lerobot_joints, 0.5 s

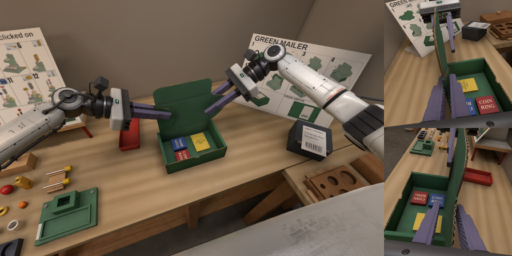R joints 52 45 -45 69 114 -83 100, 534 -195 149, 0 82 -58, 100 2 2, 32. L joints 64 30 -74 78 -56 48 -69, 532 -50 162, 2 -90 -44, -100 -2 -2, 8. Torso joints 389. Base. Head -17 51. Camera 143 -22 553, 61 -18 -77, -29 -96 0
{"right_j1.pos": 52.2, "right_j2.pos": 45.4, "right_j3.pos": -45.3, "right_j4.pos": 69.1, "right_j5.pos": 114.1, "right_j6.pos": -82.9, "right_j7.pos": 99.5, "right_grip.pos": 25, "left_j1.pos": 63.8, "left_j2.pos": 30.3, "left_j3.pos": -74.0, "left_j4.pos": 78.1, "left_j5.pos": -55.8, "left_j6.pos": 47.7, "left_j7.pos": -69.0, "left_grip.pos": 7, "t1.pos": 389.0, "forward.pos": 0.0, "left.pos": 0.0, "turn_left.pos": 0.0, "pan.pos": -16.8, "tilt.pos": 50.8}

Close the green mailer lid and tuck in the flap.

{"right_j1.pos": 52.4, "right_j2.pos": 49.7, "right_j3.pos": -42.8, "right_j4.pos": 64.9, "right_j5.pos": 116.3, "right_j6.pos": -89.1, "right_j7.pos": 94.7, "right_grip.pos": 25, "left_j1.pos": 63.8, "left_j2.pos": 30.2, "left_j3.pos": -74.0, "left_j4.pos": 78.1, "left_j5.pos": -55.8, "left_j6.pos": 47.6, "left_j7.pos": -69.0, "left_grip.pos": 0, "t1.pos": 389.0, "forward.pos": 0.0, "left.pos": -0.1, "turn_left.pos": 0.0, "pan.pos": -16.9, "tilt.pos": 50.7}
